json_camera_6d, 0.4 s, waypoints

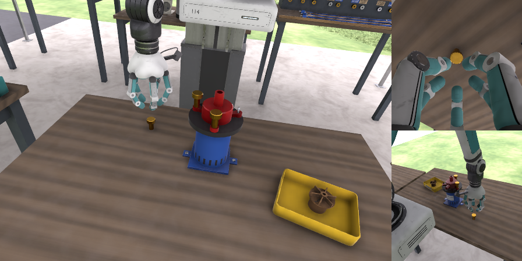R -135 -87 712, -7 79 61, -24 58 -78, 37, tips 0 -27 147, 25 -8 146, 16 21 147, -15 22 147, -25 -8 146. Base. Camera 475, 7 -79 -60
{"arm": {"position": [-0.135, -0.087, 0.712], "rotation": [0.969, 0.199, -0.148, -0.238, 0.579, -0.780], "gripper": 0.037, "thumb": [0.000, -0.027, 0.147], "index": [0.025, -0.008, 0.146], "middle": [0.016, 0.021, 0.147], "ring": [-0.015, 0.022, 0.147], "little": [-0.025, -0.008, 0.146]}, "base": [0.000, 0.000, 0.000]}

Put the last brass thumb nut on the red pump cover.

{"arm": {"position": [-0.137, -0.037, 0.752], "rotation": [0.985, 0.150, -0.080, -0.155, 0.592, -0.791], "gripper": 0.037, "thumb": [0.000, -0.026, 0.147], "index": [0.025, -0.008, 0.146], "middle": [0.016, 0.021, 0.147], "ring": [-0.015, 0.022, 0.147], "little": [-0.025, -0.008, 0.146]}, "base": [0.000, 0.000, 0.000]}
